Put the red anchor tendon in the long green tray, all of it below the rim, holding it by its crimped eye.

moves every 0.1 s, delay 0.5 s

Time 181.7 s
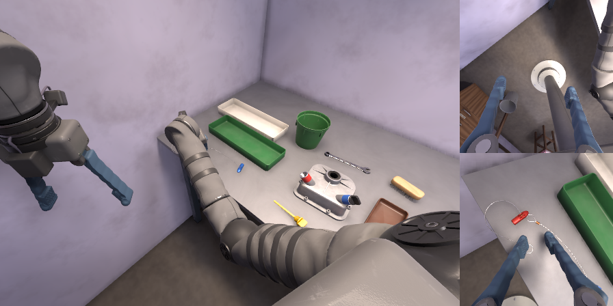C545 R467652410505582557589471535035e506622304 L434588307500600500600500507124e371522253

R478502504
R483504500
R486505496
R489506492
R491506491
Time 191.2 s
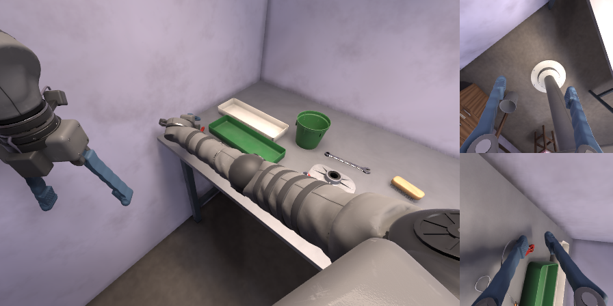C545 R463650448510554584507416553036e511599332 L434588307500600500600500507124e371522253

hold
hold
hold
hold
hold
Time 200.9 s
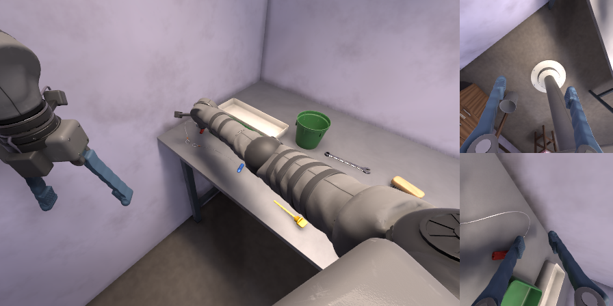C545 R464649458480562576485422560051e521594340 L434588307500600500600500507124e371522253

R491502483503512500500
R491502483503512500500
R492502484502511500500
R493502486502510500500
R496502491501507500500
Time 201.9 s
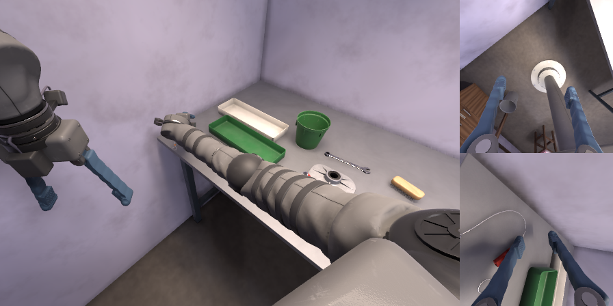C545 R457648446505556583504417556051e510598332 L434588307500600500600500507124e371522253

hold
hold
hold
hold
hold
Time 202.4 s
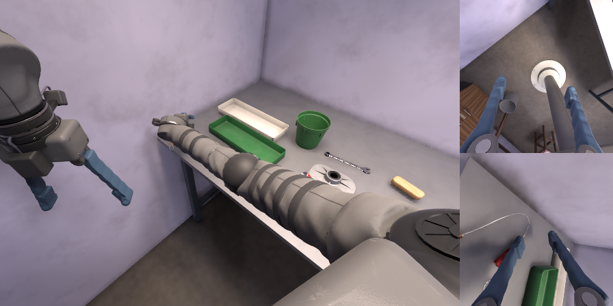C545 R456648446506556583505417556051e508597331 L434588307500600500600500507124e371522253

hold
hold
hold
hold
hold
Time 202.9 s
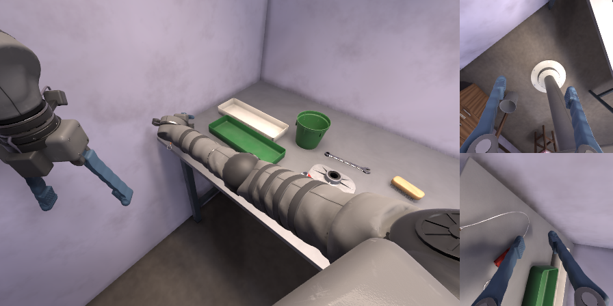C545 R456648446506556583505417556051e508597331 L434588307500600500600500507124e371522253

hold
hold
hold
hold
hold
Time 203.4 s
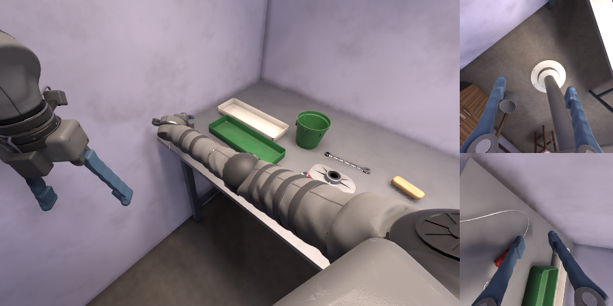C545 R456648446506556583505417556051e508597331 L434588307500600500600500507124e371522253

hold
hold
hold
hold
R501503497
R501503494
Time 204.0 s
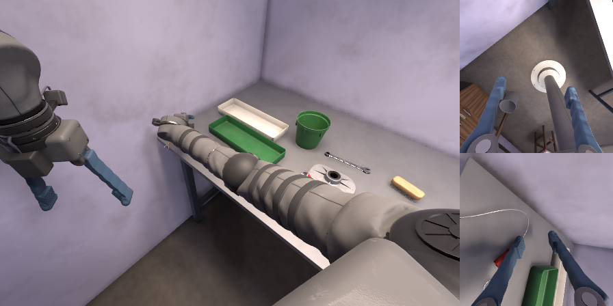C545 R456648446506556583505417556051e508597331 L434588307500600500600500507124e371522253

R502503492
R502502492
R502502494
hold
R501499499
R501494499
R499488498
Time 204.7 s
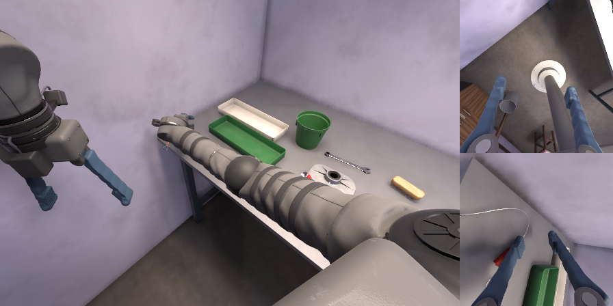C545 R456648445506556583505417556051e509599331 L434588307500600500600500507124e371522253

R497483495500500500494
R488481486501500500500
R480482475502500500485
R472487465504500500500
R469493459505499499500
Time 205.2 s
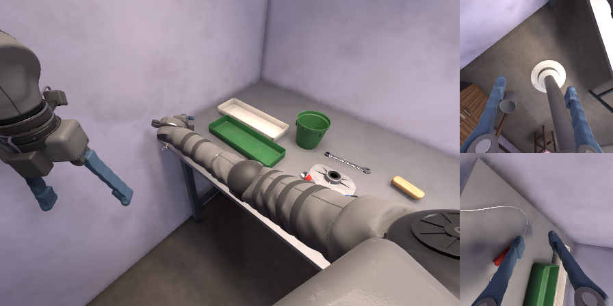C545 R457648443506556583505417556052e511601330 L434588307500600500600500507124e371522253

R467499457506499499500
R466503457506499499500
R467509458505499500500
R470516461504499500500
R478521471
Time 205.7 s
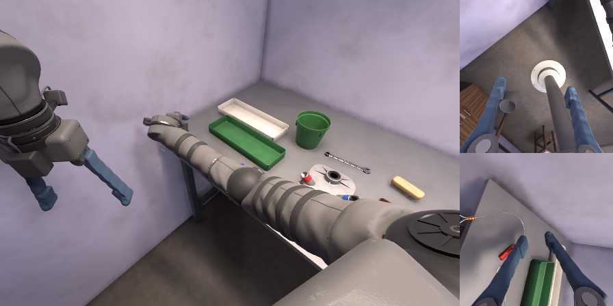C545 R451641436506555584505416554037e510606326 L434588307500600500600500507124e371522253

R487524482
R494517492
hold
R500502499500500500500
hold
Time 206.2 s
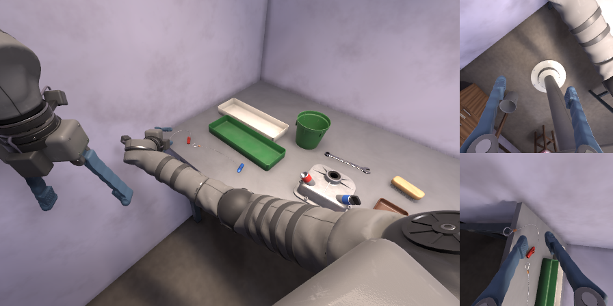C545 R437643418505548588503412548037e504612316 L434588307500600500600500507124e371522253

hold
R495511500500502500500
R492521501500503499500
R492522506
R497515513
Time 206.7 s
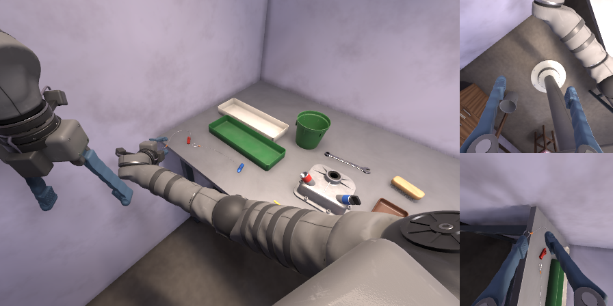C545 R434649413505547588503412547037e502613313 L434588307500600500600500507124e371522253

R500507517 L500500500
R501502516
R500496510
R501492505
R500490502
R501491500
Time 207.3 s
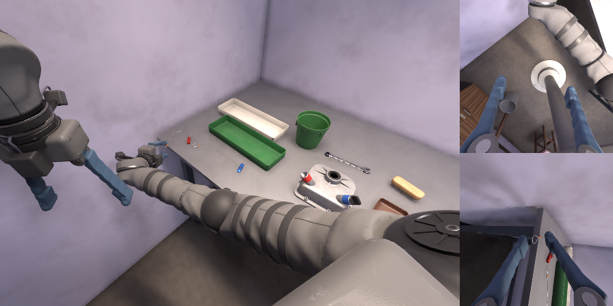C545 R432655415508546588503411546037e495606313 L434588307500600500600500507124e371522253

R500494500
hold
hold
R500499500500500500463
hold
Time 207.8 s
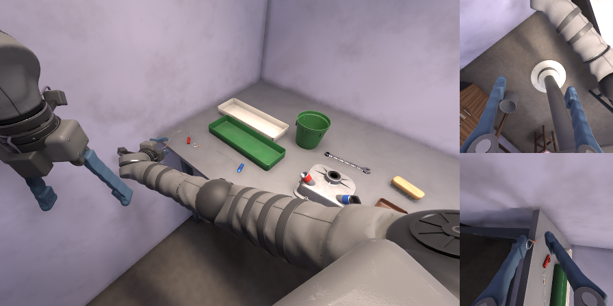C545 R432654419507547588503412547037e493602316 L434588307500600500600500507124e371522252

hold
hold
hold
hold
hold
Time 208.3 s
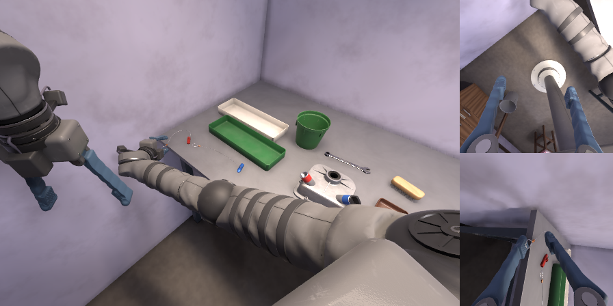C545 R432652419507547588504412547037e494603316 L434588307500600500600500507124e371522252

hold
hold
hold
R500491500
R500480500498500500500
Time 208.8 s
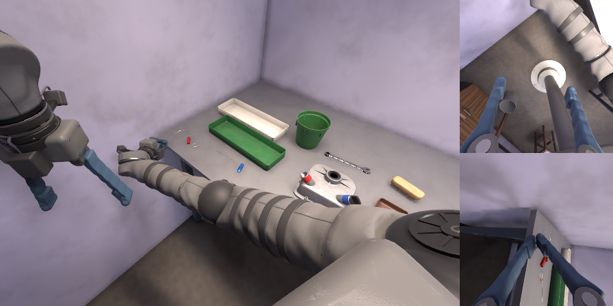C545 R432652419507547588504412547000e494603316 L434588307500600500600500507124e371522252

R501465500495500501500e511505507
R504454501490500501500
R506445501485500501500
R509440501480500501500
R512438502477500501500
R516438503476500501500
R519440503479500501500
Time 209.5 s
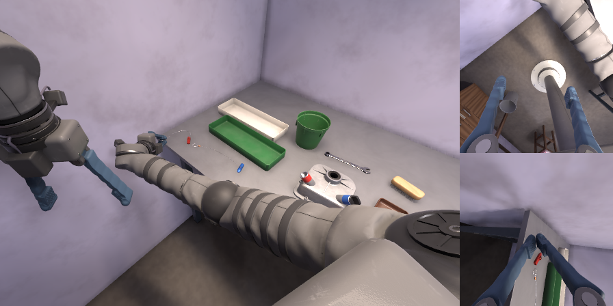C545 R432645419507550586504413550000e496604316 L434588307500600500600500507124e371522252

R521443503482500501500
R520454503488501500500
R517466503493501500500
R510482502
R505491501
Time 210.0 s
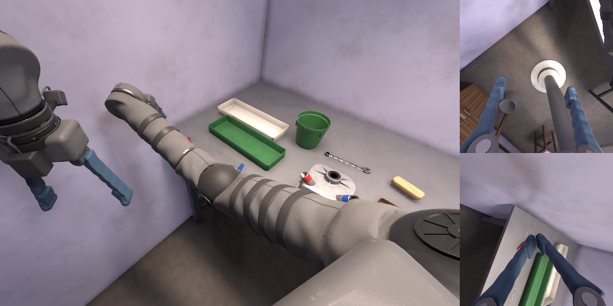C545 R437619420505573568505432573000e495596322 L434588307500600500600500507124e371522252

hold
hold
hold
hold
hold
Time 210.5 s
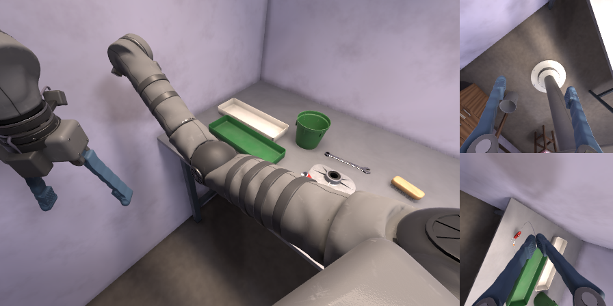C545 R444603421505582557506443582000e492583327 L434588307500600500600500507124e371522252

hold
hold
hold
hold
hold
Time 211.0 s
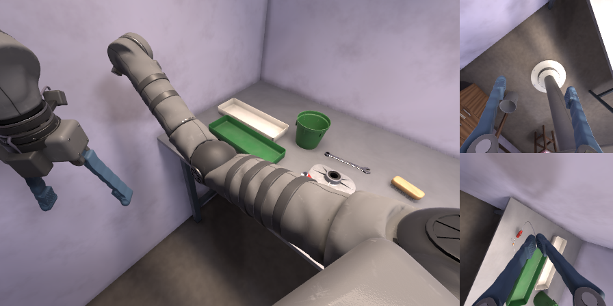C545 R444603421505582557507443582000e492583327 L434588307500600500600500507124e371522252

hold
hold
hold
hold
hold
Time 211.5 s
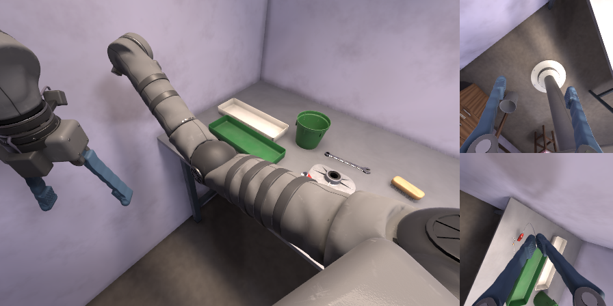C545 R444603421505582557507443582000e492583327 L434588307500600500600500507124e371522252

hold
hold
hold
hold
hold
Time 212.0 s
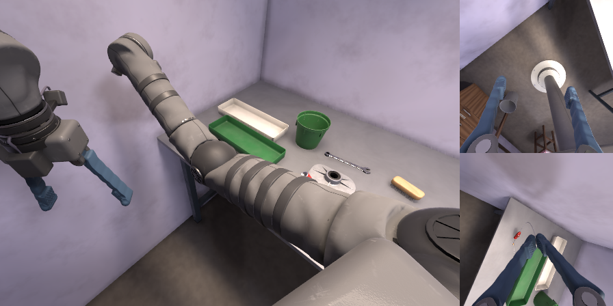C545 R444603421505582557507443582000e492583327 L434588307500600500600500507124e371522252

hold
hold
hold
hold
hold
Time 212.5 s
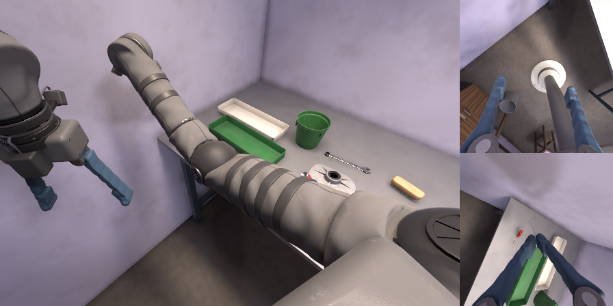C545 R444603421505582557507443582000e492583327 L434588307500600500600500507124e371522252

hold
hold
hold
hold
hold
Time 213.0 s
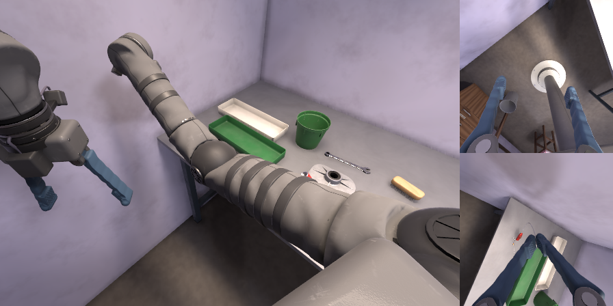C545 R444603421505582557507443582000e492583327 L434588307500600500600500507124e371522252

hold
hold
hold
hold
hold
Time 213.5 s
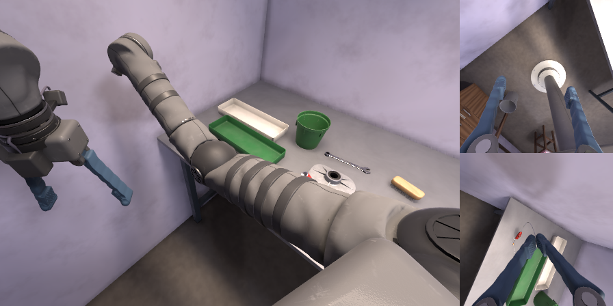C545 R444603421505582557507443582000e492583327 L434588307500600500600500507124e371522252

hold
hold
hold
hold
R500499500
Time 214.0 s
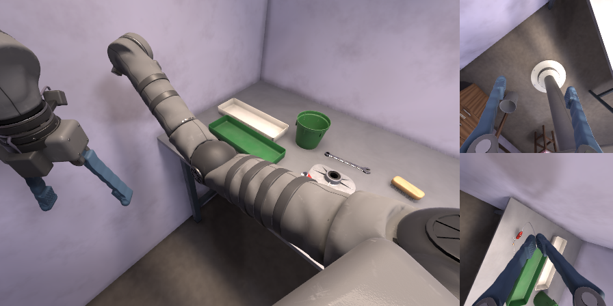C545 R444603421505582557507443582000e492583327 L434588307500600500600500507124e371522252

R502494500500498500500
R506487501500496500500
R516478502500490500500
R527472503500484500500
R543472505500474500500
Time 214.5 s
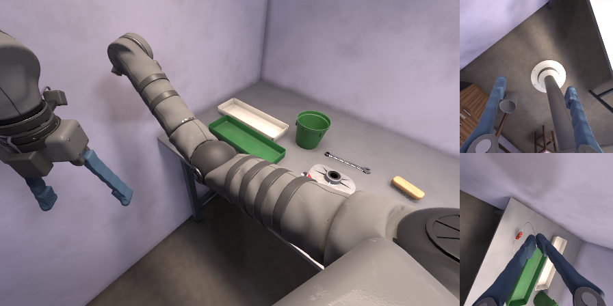C545 R444603421505582557507443582000e492583327 L434588307500600500600500507124e371522252

R558477507499465500500e537525515
R572486509499455500500
R583493509499449500500
R588497509500445500500
R589499509500444500500
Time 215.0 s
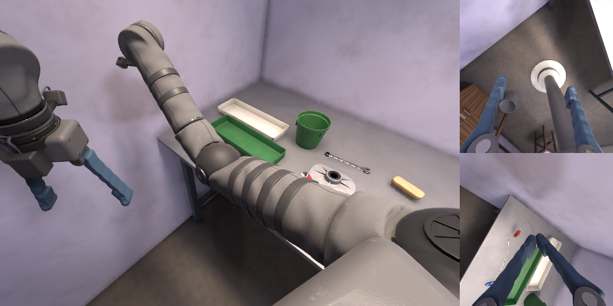C545 R452594422494582557492442581000e496587328 L434588307500600500600500507124e371522252

R583499508500448501500
R574500507500453501500e548464533
R559506505501463501500e552472526
R546514504501472500500e554485518
R531528501501482500500e546504507
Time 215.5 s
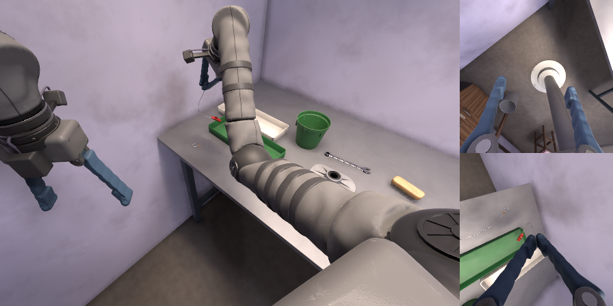C545 R482591425462582542444443561000e512594335 L434588307500600500600500507124e371522252

R519538499500490500500e537519498
R511547494e531533490
R508549489e531541484
R508549484e533545479
R510548480e530544476
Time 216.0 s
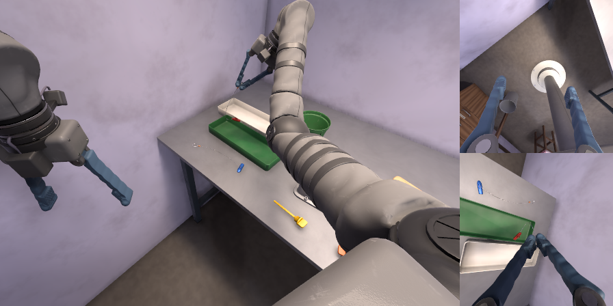C545 R510593427444582512420443518000e534583348 L434588307500600500600500507124e371522252

R510548478e521541474
R509548477e512539473
R507548480e505535474
R505549483e501530476
R503547489e498524480
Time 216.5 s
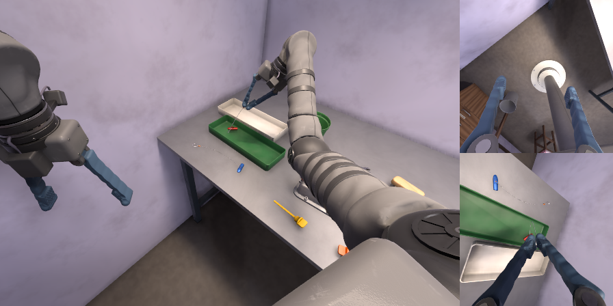C545 R515613424444582509419443514000e549595344 L434588307500600500600500507124e371522252

R501543493e496518484
R498537498
R497532500
R497525502
R497520502
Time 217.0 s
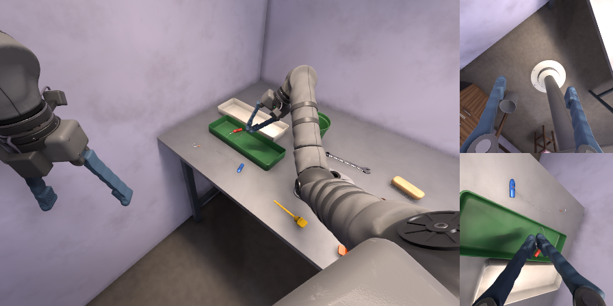C545 R518634415443582509419443514000e554612333 L434588307500600500600500507124e371522252

R498512502
hold
hold
hold
hold
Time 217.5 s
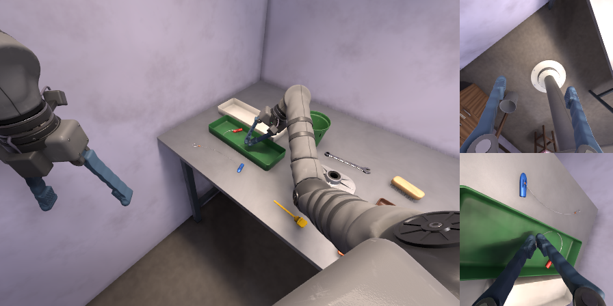C545 R517649414443582509419443514000e553617328 L434588307500600500600500507124e371522252

hold
hold
hold
hold
hold
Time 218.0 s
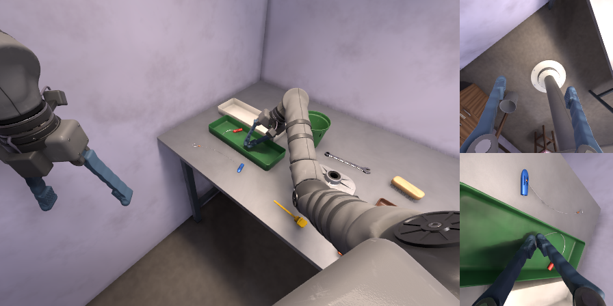C545 R517650415443582509419443514000e553617328 L434588307500600500600500507124e371522252

hold
hold
hold
hold
hold
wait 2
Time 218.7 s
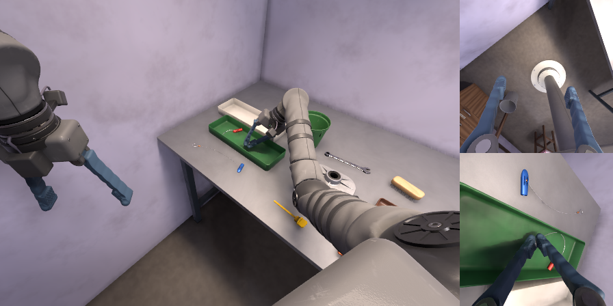C545 R517650415443582509419443514000e553617328 L434588307500600500600500507124e371522252

hold
hold
hold
hold
hold
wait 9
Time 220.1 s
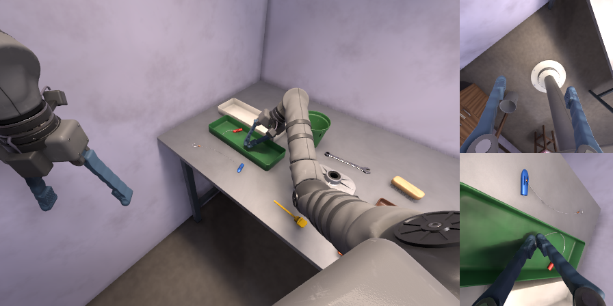C545 R517650415443582509419443514000e553617328 L434588307500600500600500507124e371522252

hold
hold
hold
hold
hold
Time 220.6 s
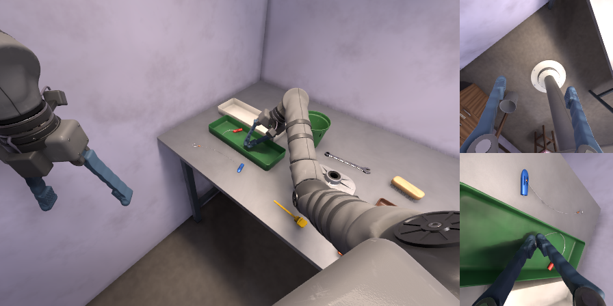C545 R517650415443582509419443514000e553617328 L434588307500600500600500507124e371522252

hold
hold
hold
hold
hold
hold
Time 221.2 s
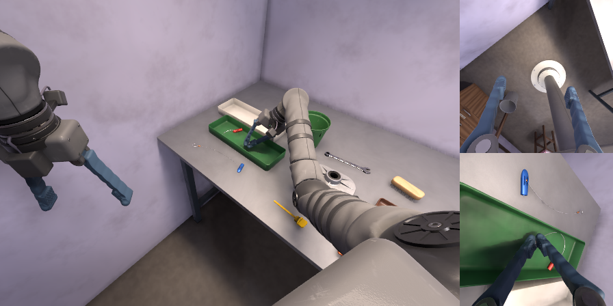C545 R517650415443582509419443514000e553617328 L434588307500600500600500507124e371522252

hold
hold
hold
hold
hold
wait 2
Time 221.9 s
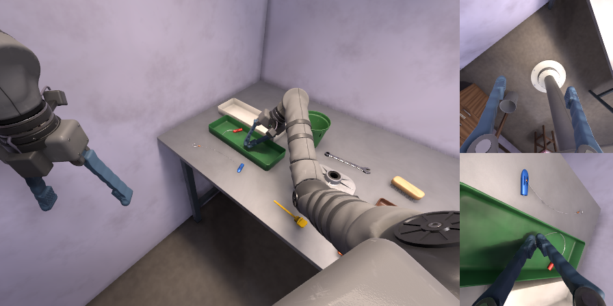C545 R517650415443582509419443514000e553617328 L434588307500600500600500507124e371522252

hold
hold
hold
hold
hold
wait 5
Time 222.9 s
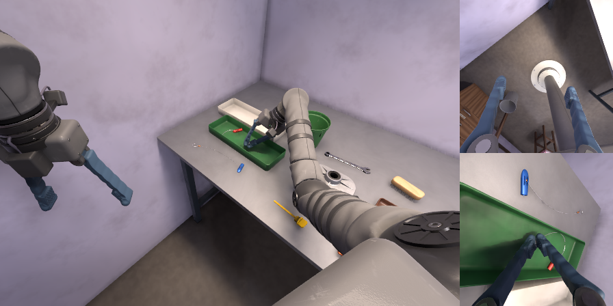C545 R517650415443582509419443514000e553617328 L434588307500600500600500507124e371522252

hold
hold
hold
hold
hold
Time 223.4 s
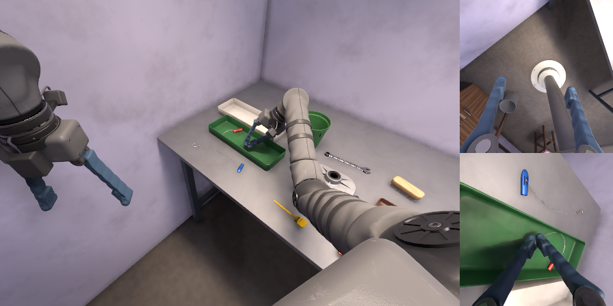C545 R517650415443582509419443514000e553617328 L434588307500600500600500507124e371522252

hold
hold
hold
hold
hold
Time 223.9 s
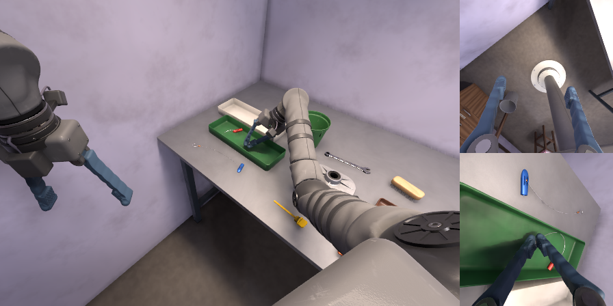C545 R517650415443582509419443514000e553617328 L434588307500600500600500507124e371522252

hold
hold
hold
hold
hold
hold
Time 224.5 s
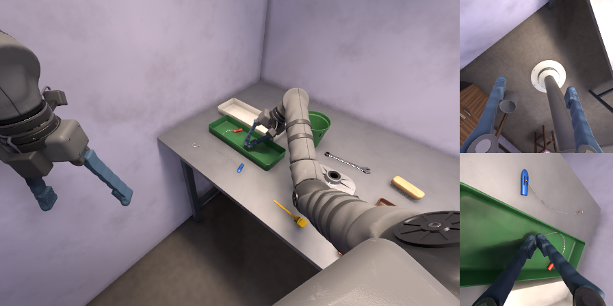C545 R517650415443582509419443514000e553617328 L434588307500600500600500507124e371522252

hold
hold
hold
hold
hold
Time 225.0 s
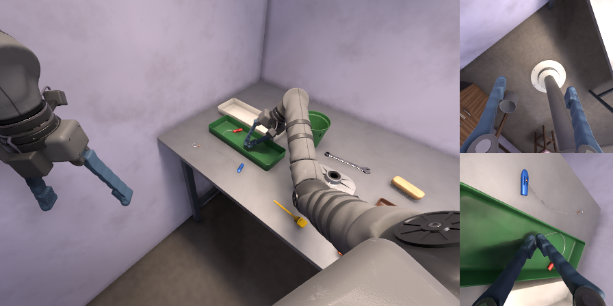C545 R517650415443582509419443514000e553617328 L434588307500600500600500507124e371522252

hold
hold
hold
hold
hold
hold
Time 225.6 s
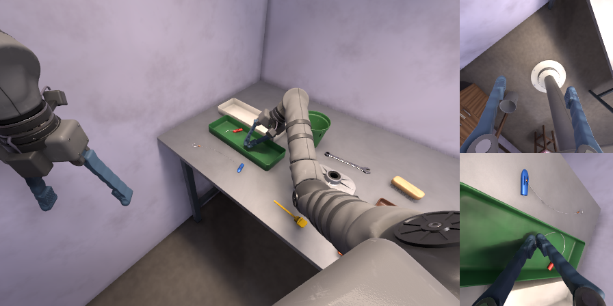C545 R517650415443582509419443514000e553617328 L434588307500600500600500507124e371522252

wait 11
R500500500500500500518
hold
hold
hold
hold
hold
hold
